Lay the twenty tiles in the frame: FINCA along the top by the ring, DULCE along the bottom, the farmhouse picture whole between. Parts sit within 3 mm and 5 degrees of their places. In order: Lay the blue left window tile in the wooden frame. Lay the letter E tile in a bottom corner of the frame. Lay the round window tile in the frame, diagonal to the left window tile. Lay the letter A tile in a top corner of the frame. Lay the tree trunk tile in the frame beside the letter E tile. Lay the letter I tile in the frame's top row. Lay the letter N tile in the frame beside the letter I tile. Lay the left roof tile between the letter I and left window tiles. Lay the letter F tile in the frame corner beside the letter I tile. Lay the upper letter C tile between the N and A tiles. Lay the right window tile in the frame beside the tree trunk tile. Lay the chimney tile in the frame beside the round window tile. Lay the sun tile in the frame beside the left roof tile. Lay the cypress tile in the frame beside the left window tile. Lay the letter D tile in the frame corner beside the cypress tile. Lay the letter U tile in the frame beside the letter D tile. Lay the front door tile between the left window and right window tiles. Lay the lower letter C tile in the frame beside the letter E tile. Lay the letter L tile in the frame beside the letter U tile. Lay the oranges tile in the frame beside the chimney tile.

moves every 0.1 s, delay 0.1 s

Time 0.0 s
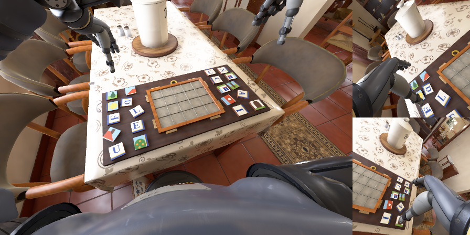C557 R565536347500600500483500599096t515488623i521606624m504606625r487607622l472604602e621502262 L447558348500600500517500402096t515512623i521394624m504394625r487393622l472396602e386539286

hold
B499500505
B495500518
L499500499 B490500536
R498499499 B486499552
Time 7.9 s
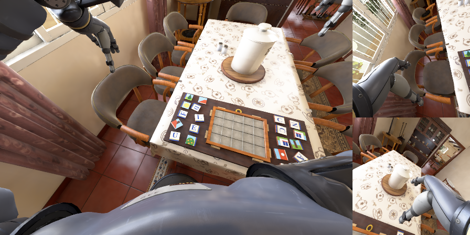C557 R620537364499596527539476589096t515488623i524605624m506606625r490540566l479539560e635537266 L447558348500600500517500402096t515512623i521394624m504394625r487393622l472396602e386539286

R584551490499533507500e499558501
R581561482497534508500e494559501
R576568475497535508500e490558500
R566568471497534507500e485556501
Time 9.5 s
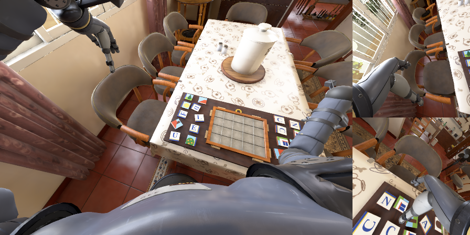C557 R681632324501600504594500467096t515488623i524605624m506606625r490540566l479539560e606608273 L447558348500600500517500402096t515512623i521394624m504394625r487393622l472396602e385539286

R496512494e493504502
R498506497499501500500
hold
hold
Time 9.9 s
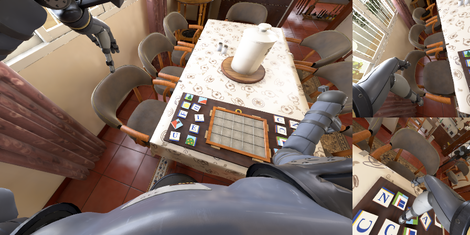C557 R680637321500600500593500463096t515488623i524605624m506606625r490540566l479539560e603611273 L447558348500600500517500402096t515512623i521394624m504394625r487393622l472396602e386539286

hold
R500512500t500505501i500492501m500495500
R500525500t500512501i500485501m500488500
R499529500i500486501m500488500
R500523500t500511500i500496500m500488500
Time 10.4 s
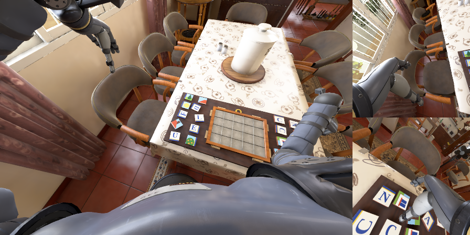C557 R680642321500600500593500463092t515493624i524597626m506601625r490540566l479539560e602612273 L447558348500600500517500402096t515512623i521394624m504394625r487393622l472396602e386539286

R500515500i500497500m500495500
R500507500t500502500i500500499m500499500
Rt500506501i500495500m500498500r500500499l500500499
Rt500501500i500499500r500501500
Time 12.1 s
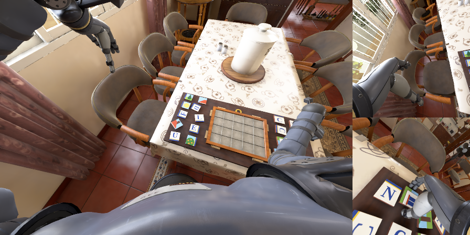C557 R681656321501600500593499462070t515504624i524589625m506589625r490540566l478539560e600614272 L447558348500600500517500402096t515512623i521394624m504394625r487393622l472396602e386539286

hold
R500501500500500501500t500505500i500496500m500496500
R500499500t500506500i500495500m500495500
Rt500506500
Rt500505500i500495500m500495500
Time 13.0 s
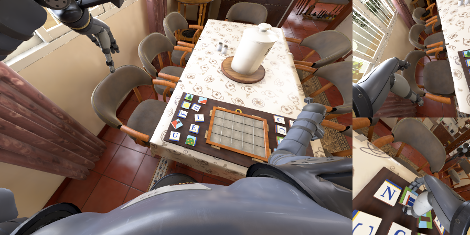C557 R680656321500600500593500462053t515513624i524580626m506581625r490540566l478539560e600614272 L447558348500600500517500402096t515512623i521394624m504394625r487393622l472396602e385539286

Rt500504500i500498500m500499500r500500499l501500499
Rt500509500i500497500m500498500r500500497l501500497
Rt500511499m500497499
Ri500495499m500495499r500500497
Ri499494499m500494499r500500497l500500497
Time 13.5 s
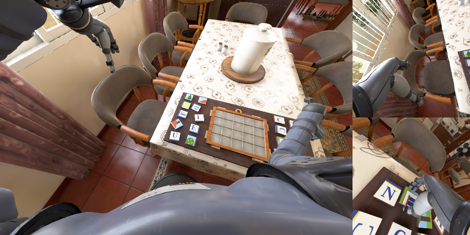C557 R680656321500600500593500462051t515514624i524580625m506581625r491540563l479539557e600614272 L447558348500600500517500402096t515512623i521394624m504394625r487393622l472396602e385539286

hold
Rt501510499r500500497
Rr500500497l501501498
R500499500
R500494500r500501497l500501498
R499489500500499500500
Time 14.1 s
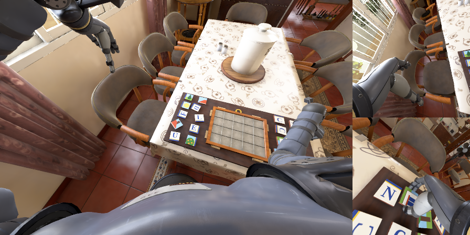C557 R680656321500600500593500462051t515514624i523580625m506580625r491540559l479540554e600614272 L447558348500600500517500402096t515512623i521394624m504394625r487393622l472396602e385539286

R496489500500495500500
R492493500500490500500i500495500r499501499l500501498
R486495500500486500500
R482495501500482500500
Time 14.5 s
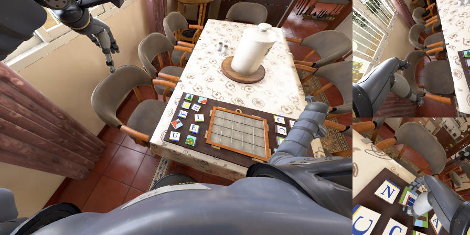C557 R679652321500600500595500469051t515514624i524580625m506580625r491541557l479541552e599615270 L447558348500600500517500402096t515512623i521394624m504394625r487393622l472396602e385539286

R479496501500481500500r500502499
R478496501500481500500e494510474
R477496500500480500500
R477496500500480500500
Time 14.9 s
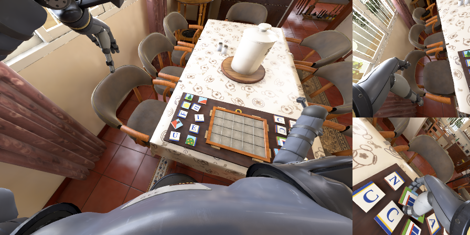C557 R670650321500600500600500496051t515514624i524579626m506580625r490542556l478542551e596620260 L447558348500600500517500402096t515512623i521394624m504394625r487393622l472396602e386539286

R477495501500481500500
R477496501500481501500
R477496501500481501500
R478496501500480501500
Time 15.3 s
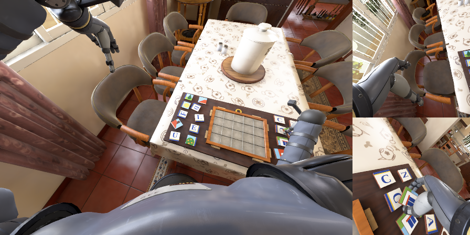C557 R660648322500600500597500525051t515514624i524579626m506580625r490543556l478542551e593622251 L447558348500600500517500402096t515512623i521394624m504394625r487393622l472396602e386539286

R477496501501480500500
R477496501501481500500
R477497501500481500500
R477497501500481501500
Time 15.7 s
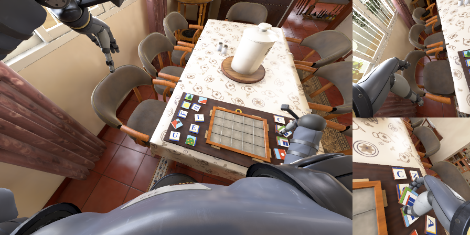C557 R652647322501600500587500549051t515514624i524579626m506580625r490543556l478542551e592622242 L447558348500600500517500402096t515512623i521394624m504394625r487393622l472396602e385539286

R477498500500481501500
R478498500500480500500
R478498501500480500500
R477497501500481501500
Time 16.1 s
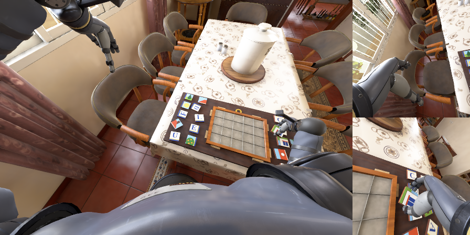C557 R641646322500600500567500574051t515514624i524579626m506580625r490543556l478542551e593621234 L447558348500600500517500402096t515512623i521394624m504394625r487393622l472396602e386539286

R477498501500481501500
R477499501500481500500
R477499501500480500500
R477499501500480501500
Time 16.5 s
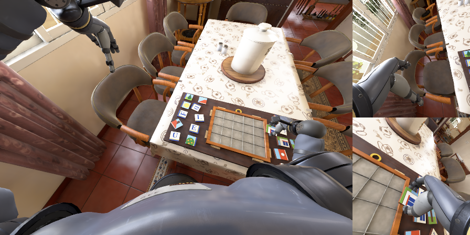C557 R631645323500600500543500590051t515514624i524579626m506580625r490543556l478542551e595618229 L447558348500600500517500402096t515512623i521394624m504394625r487393622l472396602e386539286

R478499501501481501500
R477499501501481500500
R477500501500481500500
R477500501500481500500
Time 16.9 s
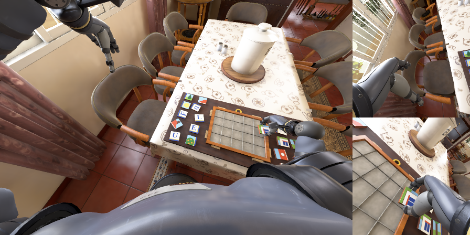C557 R621645324500600500516500599051t515514624i524579626m506580625r490543556l478542551e598615225 L447558348500600500517500402096t515512623i521394624m504394625r487393622l472396602e386539286

R478500501500481501500
R477501500500480501500
R477501501500480500500
R477501501500481500500
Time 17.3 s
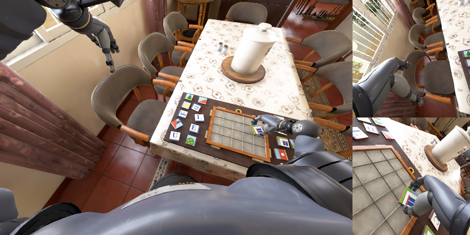C557 R611645324500600500487500599051t515514624i524579626m506580625r490543556l478542551e602612224 L447558348500600500517500402096t515512623i521394624m504394625r487393622l472396602e386539286

R478501501500481500500
R477502501500481500500
R477502501500481501500
R477501501500480501500
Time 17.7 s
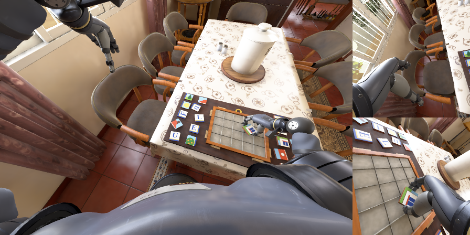C557 R601646324501600500459500591051t515514624i524579626m506580625r490543556l478542551e606610226 L447558348500600500517500402096t515512623i521394624m504394625r487393622l472396602e386539286

R478501501500480500500
R477502501500481500500
R477503501500481501500
R477503500500481501500
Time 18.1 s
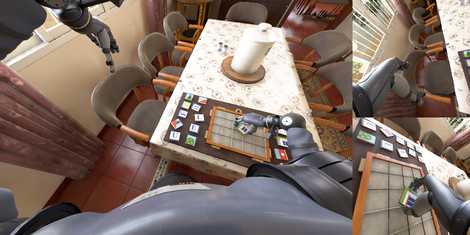C557 R592646325500600500435500576051t515514624i524579626m506580625r490543556l478542551e610608230 L447558348500600500517500402096t515512623i521394624m504394625r487393622l472396602e386539286

R477502501500481500500
R477502501500481500500
R479502501500480500500
R482503501500481500500
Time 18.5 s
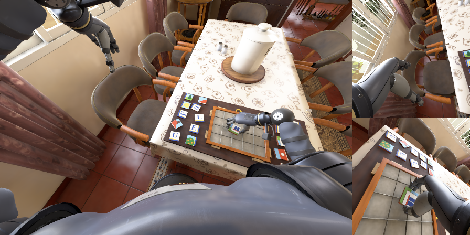C557 R583648325500600500418500557051t515514624i524579626m506580625r490543556l478542551e613606237 L447558348500600500517500402096t515512623i521394624m504394625r487393622l472396602e386539286

R487502501500485500500
R492502500500490501500
R496502499500495501500
R498503499
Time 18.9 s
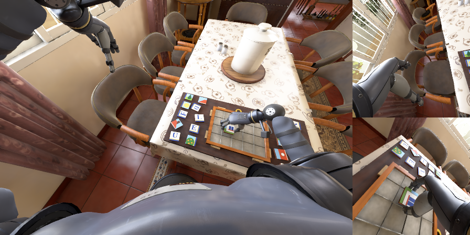C557 R576649326500600500406500535051t515514624i524579626m506580625r490543556l478542551e615605244 L447558348500600500517500402096t515512623i521394624m504394625r487393622l472396602e386539286

hold
hold
hold
R500500497
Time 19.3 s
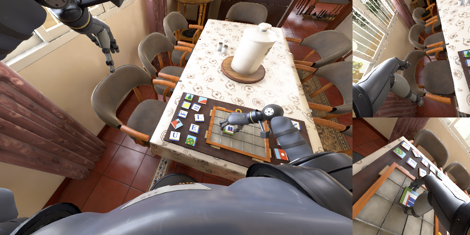C557 R575650326500600500405500532051t515514624i524579626m506580625r490543556l478542551e615606244 L447558348500600500517500402096t515512623i521394624m504394625r487393622l472396602e386539286

R499500494500501500500
R498503495
R499507498
R500508500
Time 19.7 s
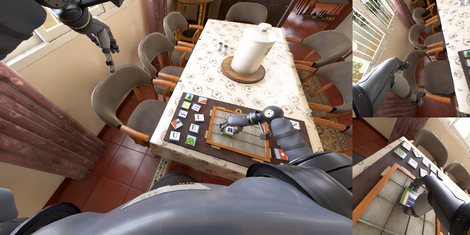C557 R575650324500600500406500533051t515514624i524579626m506580625r490543556l478542551e615606242 L447558348500600500517500402096t515512623i521394624m504394625r487393622l472396602e386539286

R500506501
hold
hold
hold
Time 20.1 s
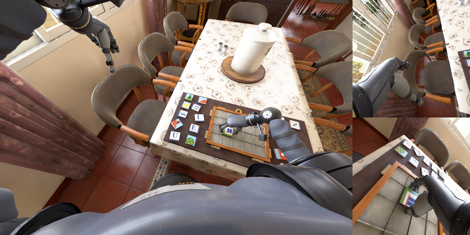C557 R575653324500600500406500533051t515514624i524579626m506580625r490543556l478542551e614606242 L447558348500600500517500402096t515512623i521394624m504394625r487393622l472396602e386539286

R500501499t500505500i500497500m500498500
Rt499500500i500499500m500499500
R500501500t500498500i500502500m500501500
Rt500497500i500503500m500503500
R500498500t500497500i500504500m500504500
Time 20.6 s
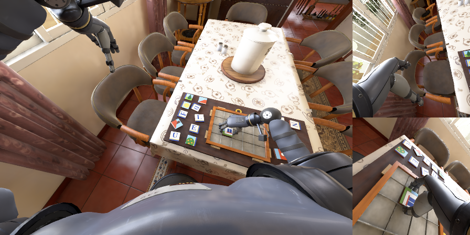C557 R575653324500600500406500533053t515512624i524580626m506580625r490543556l478542551e614606242 L447558348500600500517500402096t515512623i521394624m504394625r487393622l472396602e386539286

R500496500t500493500i500508500m500508500r500499502l500499501
R500492500r500497503l500498505
R498488500r500498506l500499504
R492485501r500499504l501498504
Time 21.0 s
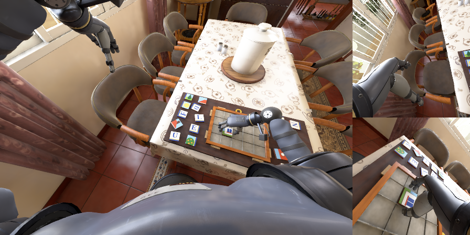C557 R575652324500600500406500533066t515506624i524588626m506588625r490541558l478541552e614606242 L447558348500600500517500402096t515512623i521394624m504394625r487393622l472396602e386539286

R483484502r500500503l501499504
R471487504r500500502l501499504e494506512
R461490505r500500502e490511517
R454494506r500500502e486513521
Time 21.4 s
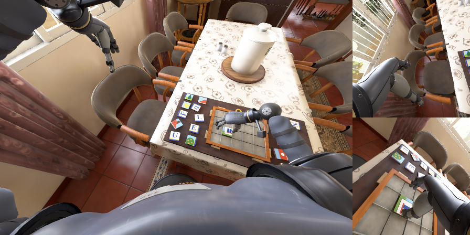C557 R568646325500600500406500533070t515504624i524589626m506589625r490540562l479539558e614607246 L447558348500600500517500402096t515512623i521394624m504394625r487393622l472396602e385539286

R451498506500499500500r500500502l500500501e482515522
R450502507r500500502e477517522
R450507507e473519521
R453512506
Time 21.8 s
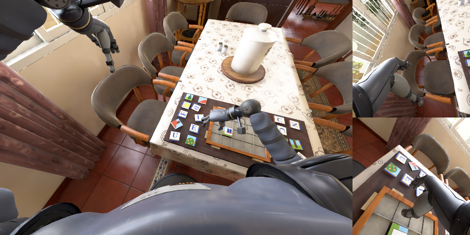C557 R548645328500600500405501532070t515504624i524589626m506589625r490540565l479539559e607613255 L447558348500600500517500402096t515512623i521394624m504394625r487393622l472396602e386539286

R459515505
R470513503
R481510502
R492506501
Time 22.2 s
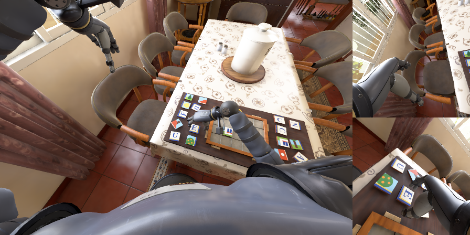C557 R532650330500600500405500532070t515504624i524589626m506589625r490540565l479539559e596619261 L447558348500600500517500402096t515512623i521394624m504394625r487393622l472396602e386539286

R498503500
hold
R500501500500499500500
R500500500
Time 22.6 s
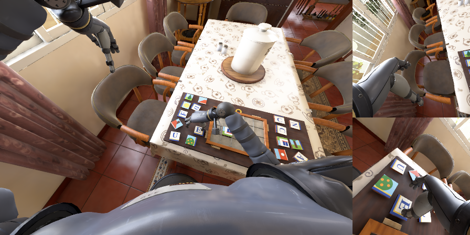C557 R528652330500600500405500532070t515504624i524589626m506589625r490540565l479539559e594620261 L447558348500600500517500402096t515512623i521394624m504394625r487393622l472396602e386539286

hold
R502499499
R508496496
R514494493
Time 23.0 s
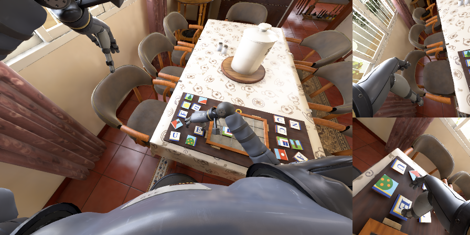C557 R528652330500600500405500531070t515504624i524589626m506589625r490540565l479539559e595620261 L447558348500600500517500402096t515512623i521394624m504394625r487393622l472396602e386539286

R516498492
R514503493
R508504496
R502503499
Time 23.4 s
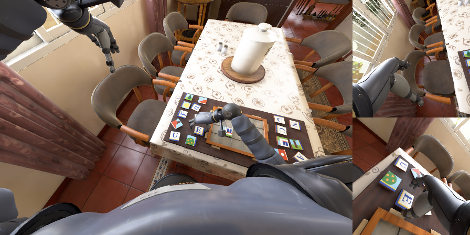C557 R534651327500600500405500531070t515504624i524589626m506589625r490540565l479539559e599618258 L447558348500600500517500402096t515512623i521394624m504394625r487393622l472396602e385539286

hold
hold
hold
R500500499t500504500i500497500m500496500
R500501499i500499500m500498500
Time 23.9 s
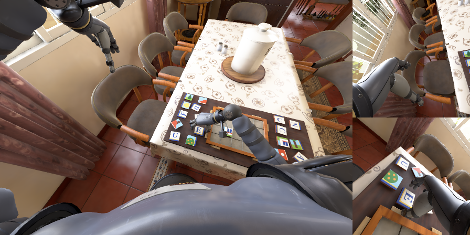C557 R535652327500600500405500531070t515504624i524589626m506589625r490540565l479539559e600618257 L447558348500600500517500402096t515512623i521394624m504394625r487393622l472396602e386539286

R500505499t500508500i499497500m500496500r500500498l500501498
R500508500t500501500i499500500m500499500r500500501l500501500
R500508500t500504500i500497500m500497500r499500500
R500506500t500499500m500499500r500500502l500500501
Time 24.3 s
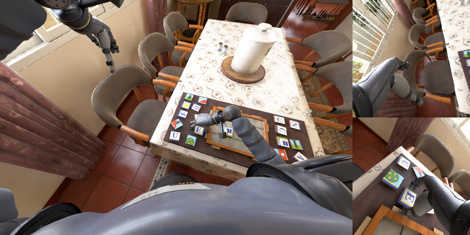C557 R535654327500600500405500531061t515510624i523587626m506586625r490540565l479539558e600618256 L447558348500600500517500402096t515512623i521394624m504394625r487393622l472396602e386539286

Re497503497
R501506500
R501506500
hold
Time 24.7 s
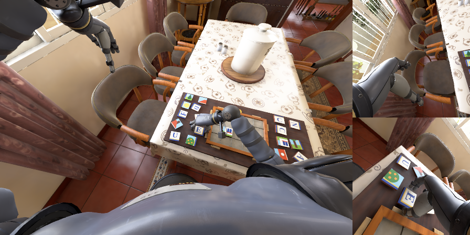C557 R535654327501600500405501531061t515509624i524585626m506584625r490540566l478539559e599618257 L447558348500600500517500402096t515512623i521394624m504394625r487393622l472396602e386539287

Rt499504500i500496500m500496500
Rt500505500m500495500
Ri500495500m500495500
Rt500506500i500495500m500495500
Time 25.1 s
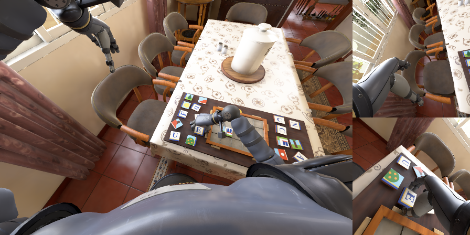C557 R535654327501600500405501532057t515510624i524582626m506582625r490540566l478539559e599618257 L447558348500600500517500402096t515512623i521394624m504394625r487393622l472396602e386539287

Ri500495500m500495500
Ri500495500m500495500
Rt500501501i500494500m500495500
Ri500494500m500495500
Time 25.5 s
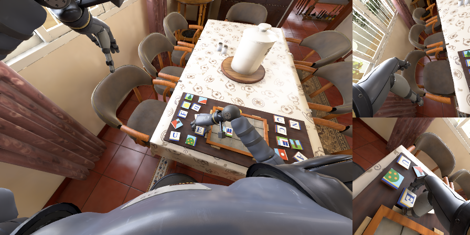C557 R535654327502600500405502532050t515510624i524576626m506575625r490540566l478539559e599618257 L447558348500600500517500402096t515512623i521394624m504394625r487393622l472396602e386539287

Ri500494500m500495500
Rt500501500i500500499m500495500
Rt500503500i500498500m500499500
Rt500508500i499496499m500498499r500500498l501500499
Rt500509499m500497498r500500497l501500497
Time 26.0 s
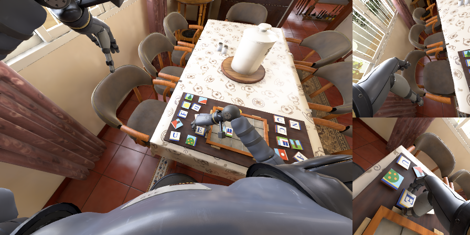C557 R535654327501600500405501531048t515509624i524572625m506571626r490540566l478539559e599618257 L447558348500600500517500402096t515512623i521394624m504394625r487393622l472396602e386539286

Rt500510499i499495499
Rm500496499r500500497
Rt500510500r500500497l500500498
Rl500500498
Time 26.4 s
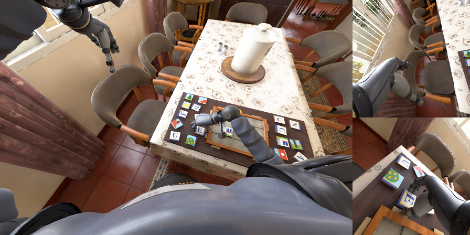C557 R535654327501600500405501531045t515510624i523570625m506570624r491540563l479540557e599618257 L447558348500600500517500402096t515512623i521394624m504394625r487393622l472396602e386539287

Rt500509500i500496500r500501497
R501500499t500507500m500497500l500501498
R502496499t500508500i500495500m500496500r499501499l500501499
R504494499t501508499i500495499r499501499
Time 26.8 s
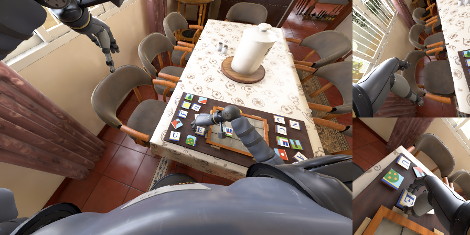C557 R535654327501600500405501531040t515514624i523569626m506569625r491541560l479540554e599618256 L447558348500600500517500402096t515512623i521394624m504394625r487393622l472396602e386539286

R505495499t501509499i500496499m500494498l500500499
R505497498t501510499i500495499r500501498l500501499
R504500498t501511499m500493498r500501498l500501498
R504502498
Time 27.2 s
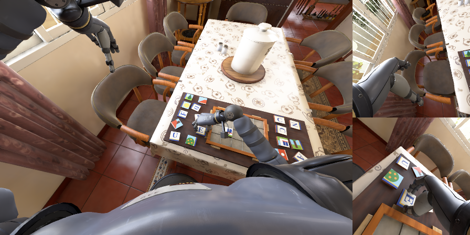C557 R536652326500600500405500532039t515516624i524568626m506570626r490542559l478541553e601617256 L447558348500600500517500402096t515512623i521394624m504394625r487393622l472396602e386539286

R503504498
R502504499i499493498r500501498l500500499
R502504499
R500502500
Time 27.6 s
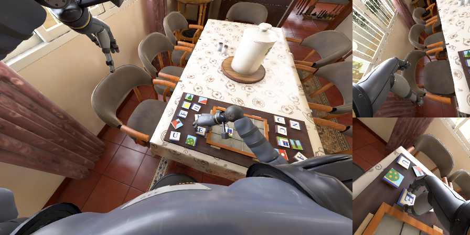C557 R537653326500600500405500532038t515517624i524569626m506572627r490542557l478542552e601617255 L447558348500600500517500402096t515512623i521394624m504394625r487393622l472396602e386539286

R498502500
R496502501
R494501502500499500500
R492501503
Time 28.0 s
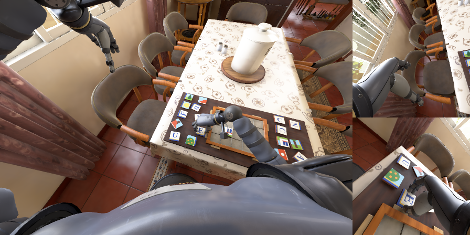C557 R536653326500600500405500532038t515515625i524567625m506569626r490543556l478542551e600618255 L447558348500600500517500402096t515512623i521394624m504394625r487393622l472396602e386539286

R491501503
R491501503
R492500503
R494500502
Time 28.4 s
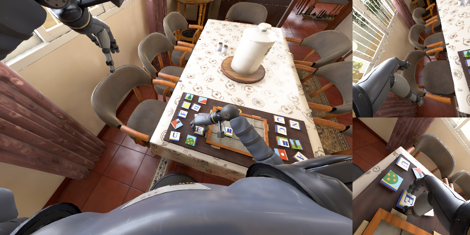C557 R533653328500600500405500531038t514514625i524566625m506568625r490543556l478542551e598619258 L447558348500600500517500402096t515512623i521394624m504394625r487393622l472396602e386539286

R496500501
R497499501
R499498500
R500496500
